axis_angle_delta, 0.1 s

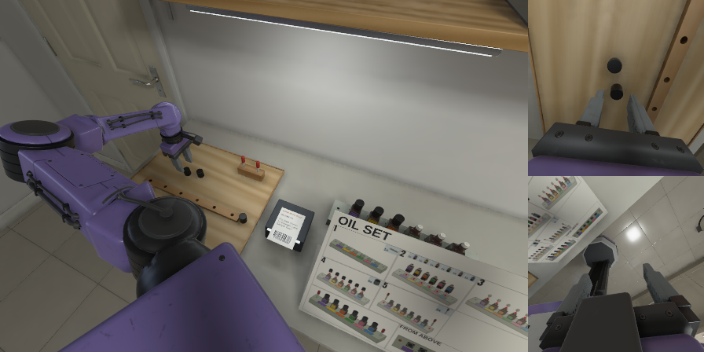R 310 -279 1242, 0 0 -100, 0 -100 0, 94. L 206 699 924, 0 0 -100, -88 -48 0, 42. Base. Head 53 50. Camera 96 62 1538, 39 51 -77, 80 -60 0

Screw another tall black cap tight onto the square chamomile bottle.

right position: 0.0 0.0 0.0
left position: -0.1 -0.1 -1.6
base: 0.0 0.0 0.0
head: -0.1 0.0
